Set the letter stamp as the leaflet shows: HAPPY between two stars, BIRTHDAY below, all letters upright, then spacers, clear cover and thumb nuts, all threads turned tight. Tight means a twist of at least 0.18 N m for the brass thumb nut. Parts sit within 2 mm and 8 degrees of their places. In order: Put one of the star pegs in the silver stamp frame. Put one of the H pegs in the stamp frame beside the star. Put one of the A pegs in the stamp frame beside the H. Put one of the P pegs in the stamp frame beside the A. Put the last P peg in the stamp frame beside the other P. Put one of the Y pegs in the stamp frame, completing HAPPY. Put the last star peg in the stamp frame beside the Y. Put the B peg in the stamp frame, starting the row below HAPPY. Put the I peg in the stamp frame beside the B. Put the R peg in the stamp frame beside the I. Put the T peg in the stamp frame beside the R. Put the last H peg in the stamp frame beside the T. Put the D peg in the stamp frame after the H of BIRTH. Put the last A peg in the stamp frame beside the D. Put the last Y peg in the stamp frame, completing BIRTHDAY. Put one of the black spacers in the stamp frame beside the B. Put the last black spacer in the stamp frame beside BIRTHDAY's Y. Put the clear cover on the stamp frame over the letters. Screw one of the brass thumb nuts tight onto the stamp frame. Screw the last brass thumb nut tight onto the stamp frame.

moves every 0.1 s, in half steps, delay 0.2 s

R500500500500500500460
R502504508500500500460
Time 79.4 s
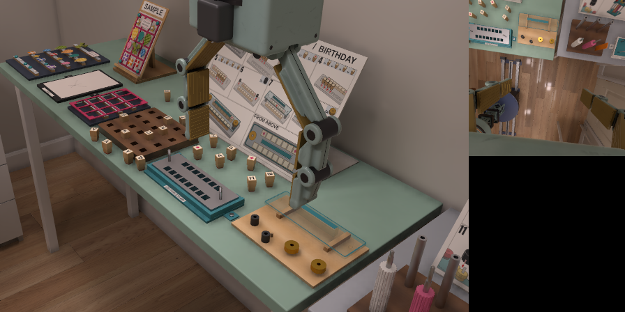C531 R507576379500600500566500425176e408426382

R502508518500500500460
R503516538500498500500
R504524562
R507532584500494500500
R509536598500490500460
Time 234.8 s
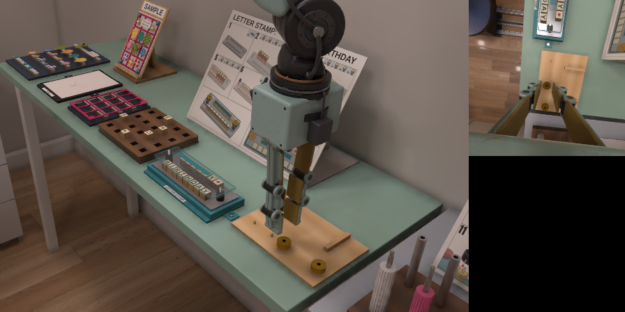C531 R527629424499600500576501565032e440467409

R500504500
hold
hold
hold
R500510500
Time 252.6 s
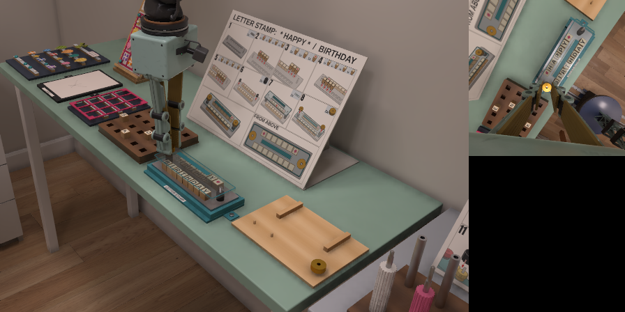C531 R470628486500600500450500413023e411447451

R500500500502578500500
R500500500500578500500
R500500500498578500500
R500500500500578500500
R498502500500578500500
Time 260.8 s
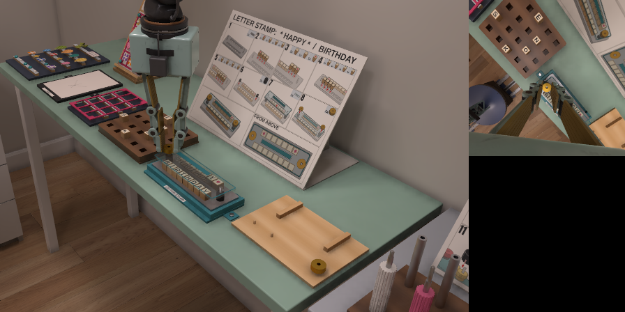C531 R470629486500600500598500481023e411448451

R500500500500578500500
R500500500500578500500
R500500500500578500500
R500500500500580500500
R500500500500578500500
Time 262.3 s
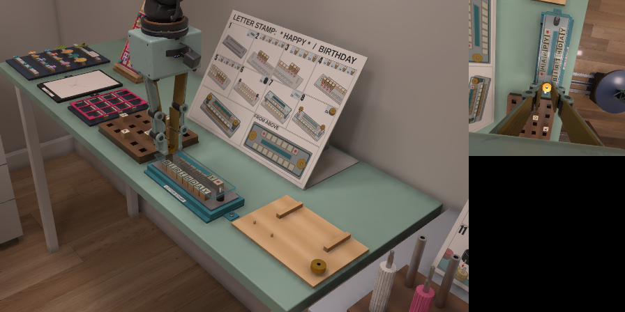C531 R470629486500600500420500440023e411448451

R500500500500578500500
R500500500500578500500
R498500500500578500500
R498500500500578500500
R500500500500578500500
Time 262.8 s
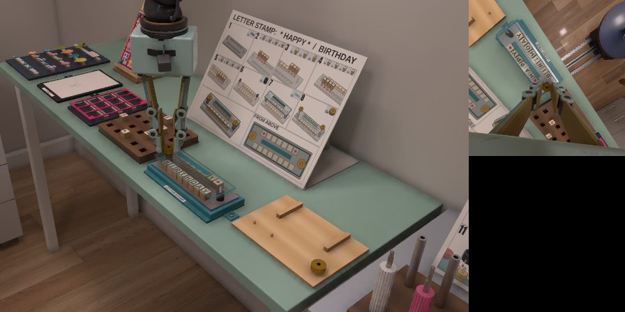C531 R470629486500600500401500512023e411448451

R500500500502578500500
R500500500502562500500
R500500500500528500500
hold
hold
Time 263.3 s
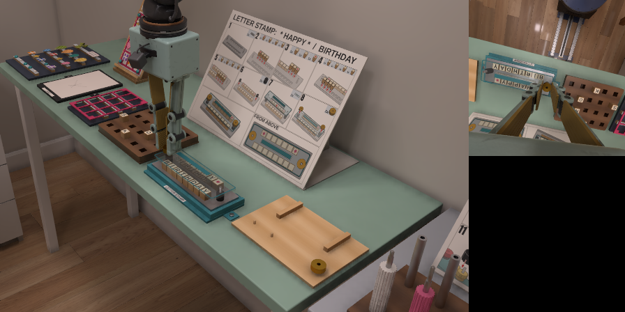C531 R470629486501600501429500570023e411447451

R500500500500500500510
R500500500500500500507
hold
hold
R500500500500494500500
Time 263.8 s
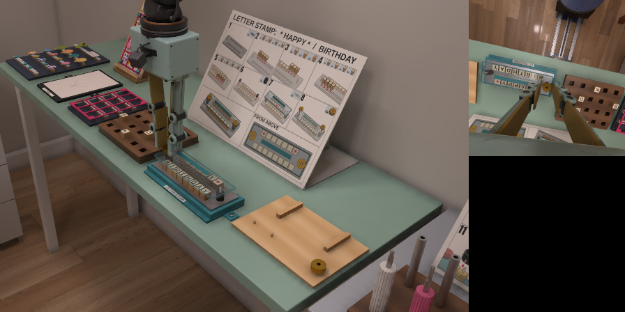C531 R470629486500600500429500570033e411448452

R500500500500466500500
R500500500500436500500
R500500500500424500500
R500500500500422500500
R500500500500420500500
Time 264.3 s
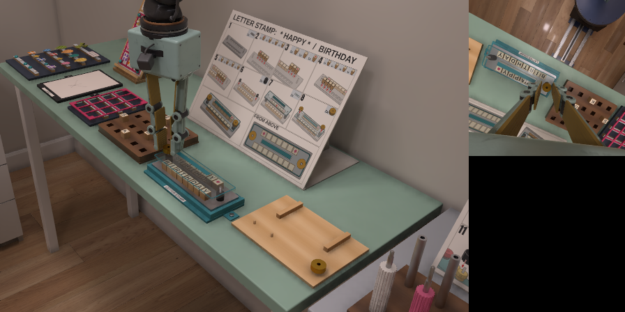C531 R470629486500600500410500543030e411448451

R500500500500420500500
R500500500500422500500
R500500500500422500500
R500500500500422500500
R502500500500422500500
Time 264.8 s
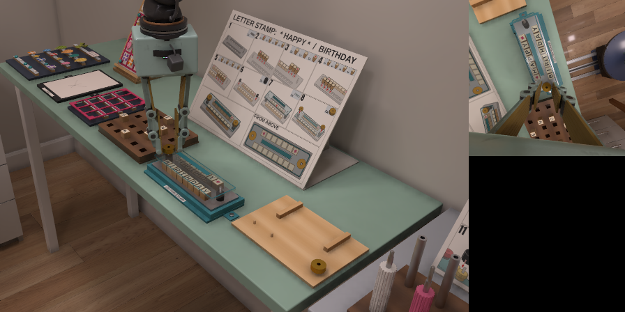C531 R469629486500600500405500468030e411448451

R502500500500422500500
R500500500500422500500
R500500500500422500500
R500500500500422500500
R500500500500422500500
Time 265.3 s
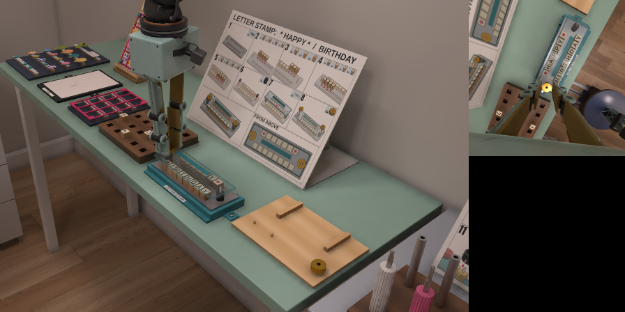C531 R470629486500600500447500415030e411448451

R500500500500422500500
R500500500500422500500
R500500500500422500500
R500500500500422500500
R500500500500422500500
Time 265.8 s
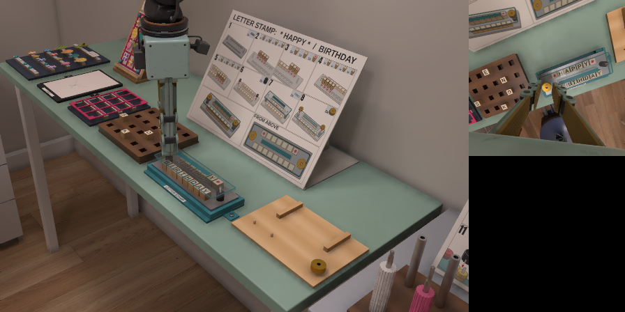C531 R470629486500600501528501404030e411448451

R500500500500422500500
R500500500500422498500
R500500500500422498500
R498500502500422500500
R500500500498422500500
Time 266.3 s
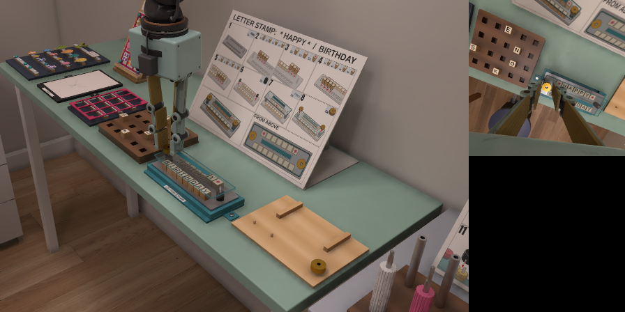C531 R470629486500600501587500450030e411448451

R500500500500422500500
R498500500500422500500
R500500500500422500500
R500500500500422500500
R500500498500420500500
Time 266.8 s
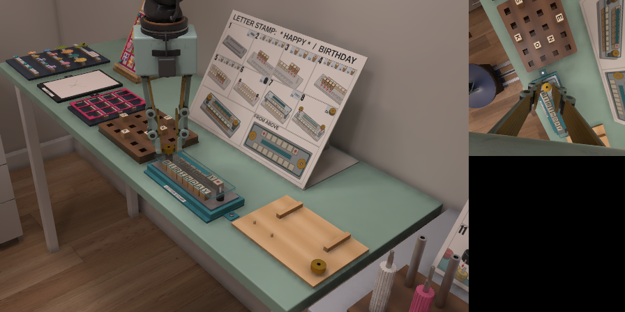C531 R469629486500600500597500524030e411448451

R500500500500422500500
R500500500500422500500
R500502500500422500500
R500500500500422500500
R500500500500422500500
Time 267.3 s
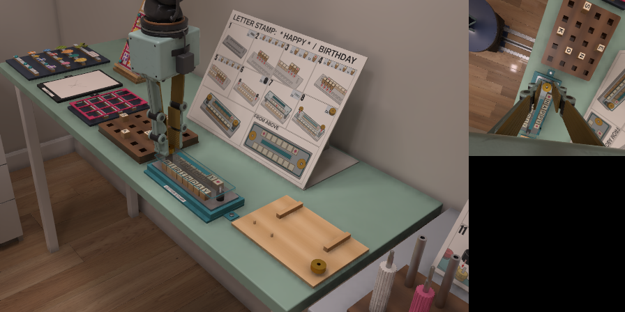C531 R470629486500600500553500585030e411448451

R500500500500422500500
R500500500500422500500
R500500500500434500500
R500500500500466500500
hold
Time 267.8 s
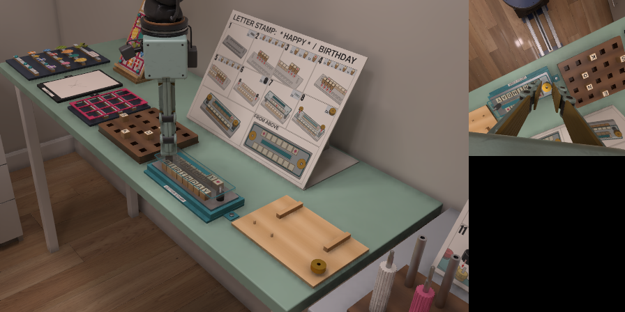C531 R470629486500600500480500598030e411448452

hold
R500500500500502500487
hold
hold
hold
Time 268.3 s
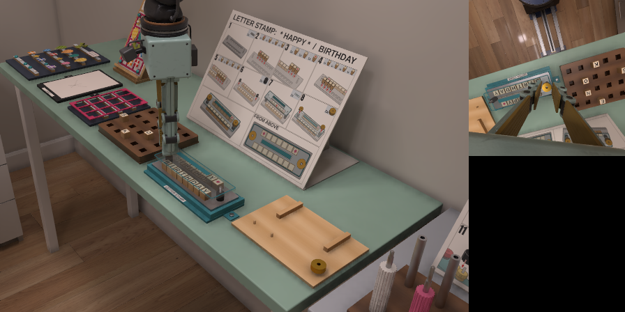C531 R470629486500600500472500596027e411448452

hold
R500500500500526500500
R500500500500560500490
R500500500500576500500
R500500500500578500500
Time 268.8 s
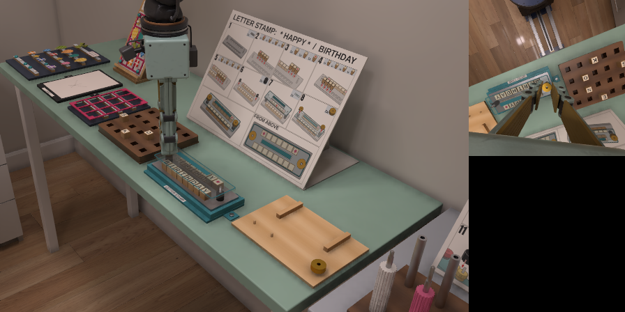C531 R470629486500600500487500599024e411448452

R500500500500578500500
R500500500500580500500
R500500500500580500500
R500500500500578500500
R500500500500578500500
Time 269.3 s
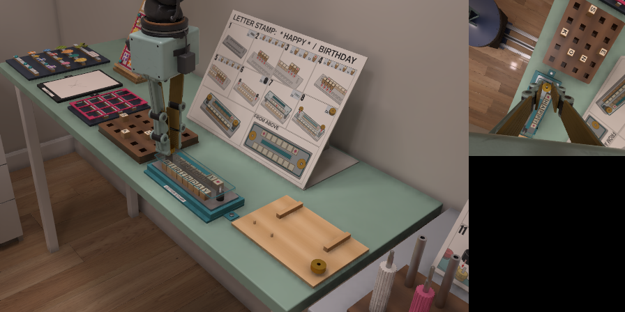C531 R470629486500600500553500585024e411448452

R500500500500578500500
R500500500500578500500
R500500500500578500500
R500500500500578500500
R500500500500578500500
